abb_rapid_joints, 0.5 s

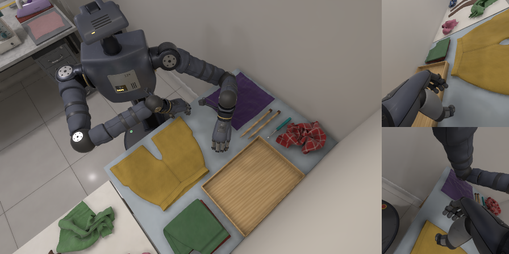R joints 87 -4 -87 105 90 -57 -4, 262 210 891, 0 0 -100, -39 92 0, 47, tips 15 15 124, 21 77 125, 4 78 125, -12 78 122, -28 81 110. L joints 19 54 6 118 70 -92 -4, 469 347 903, -1 0 -100, -88 48 1, 44, tips 15 -18 124, 21 -77 125, 4 -78 125, -12 -78 122, -28 -80 110. Torso joints 587. Base. Camera 871 203 1835, -48 4 -88, 23 97 -8
T_ROB_R: MoveAbsJ [86.5,-4.4,-87.5,104.7,89.9,-56.9,-4.4], vmax, fine, tool0;
T_ROB_R: g_MoveTo 47.4;
T_ROB_R: Set_thumb [15.2,15.2,124.4];
T_ROB_R: Set_index [20.9,77.3,125.4];
T_ROB_R: Set_middle [4.1,77.9,125.4];
T_ROB_R: Set_ring [-12.4,77.7,121.7];
T_ROB_R: Set_little [-27.6,81.0,109.6];
T_ROB_L: MoveAbsJ [18.9,54.1,6.4,117.7,70.2,-91.7,-3.5], vmax, fine, tool0;
T_ROB_L: g_MoveTo 44.4;
T_ROB_L: Set_thumb [15.4,-18.3,124.2];
T_ROB_L: Set_index [20.9,-77.2,125.4];
T_ROB_L: Set_middle [4.1,-78.1,125.2];
T_ROB_L: Set_ring [-12.4,-77.8,121.7];
T_ROB_L: Set_little [-27.6,-80.5,109.5];
Set_torso [587.2];
Set_base [0.0,0.0,0.0];

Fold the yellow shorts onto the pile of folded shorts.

T_ROB_R: MoveAbsJ [84.6,-4.8,-88.7,103.5,89.3,-56.0,-6.9], vmax, fine, tool0;
T_ROB_R: g_MoveTo 44.8;
T_ROB_R: Set_thumb [15.2,17.0,124.5];
T_ROB_R: Set_index [20.9,76.9,125.9];
T_ROB_R: Set_middle [4.1,76.8,125.9];
T_ROB_R: Set_ring [-12.4,77.0,121.7];
T_ROB_R: Set_little [-27.5,79.5,109.7];
T_ROB_L: MoveAbsJ [30.9,48.0,-7.5,109.0,73.6,-91.3,-18.1], vmax, fine, tool0;
T_ROB_L: g_MoveTo 45.5;
T_ROB_L: Set_thumb [15.4,-16.3,124.2];
T_ROB_L: Set_index [21.0,-77.1,125.7];
T_ROB_L: Set_middle [4.1,-77.1,125.2];
T_ROB_L: Set_ring [-12.5,-76.9,121.6];
T_ROB_L: Set_little [-27.5,-79.5,109.6];
